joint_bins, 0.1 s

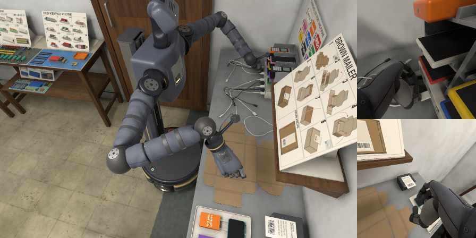R joints 64 84 -50 123 -119 80 -91, 499 -399 1048, 24 24 -94, 71 -71 0, 13, tips 17 28 106, 17 67 108, 6 43 74, -10 40 66, -22 39 60. L joints 81 69 -116 94 -145 71 -20, 522 544 795, 46 9 -88, 17 -99 -1, 5, tips 15 -33 105, 19 -61 109, 6 -45 62, -10 -43 56, -22 -42 51. Torso joints 664. Base. Camera 471 -806 1804, -27 58 -77, 93 35 -6

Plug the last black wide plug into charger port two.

128 128 128 128 128 128 128 34 128 128 128 128 128 128 128 128 128 128 128 128 128 128 128 128 128 128 128 128 128 128 26 128 129 129 128 127 128 128 128 128 128 128 128 128 128 128 128 128 128 128
